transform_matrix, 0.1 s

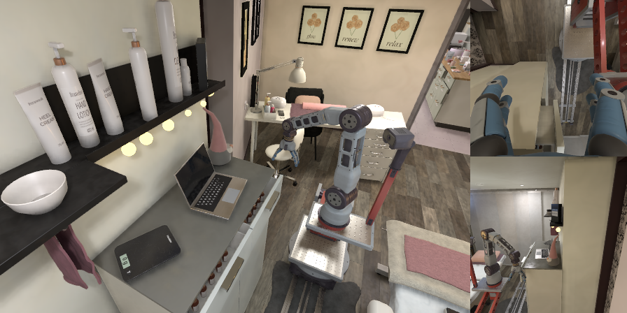R 119 -354 1100, 0 0 -100, 0 100 0, 126, tips 18 -74 147, 18 74 147, -18 74 147, -18 -74 147. Base. Camera 1394 -82 1989, -74 -36 -57, -45 89 1
matrix: -1.000 0.000 -0.002 0.119 0.000 1.000 -0.001 -0.354 0.002 -0.001 -1.000 1.100; gripper: 0.126; thumb: 0.018 -0.074 0.147; index: 0.018 0.074 0.147; middle: -0.018 0.074 0.147; ring: -0.018 -0.074 0.147
base: 0.000 0.000 0.000

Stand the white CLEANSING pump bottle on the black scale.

matrix: -1.000 0.000 0.000 0.119 0.000 1.000 0.000 -0.354 0.000 0.000 -1.000 1.120
